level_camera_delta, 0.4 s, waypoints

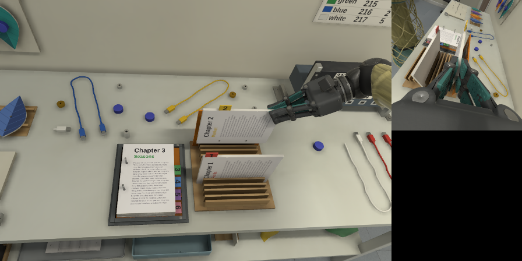R 270 512 458, -82 57 -7, -8 0 100, 7. Camera 1522, 9 80 60, 99 -11 0

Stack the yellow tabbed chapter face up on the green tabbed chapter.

R484364485493507507493
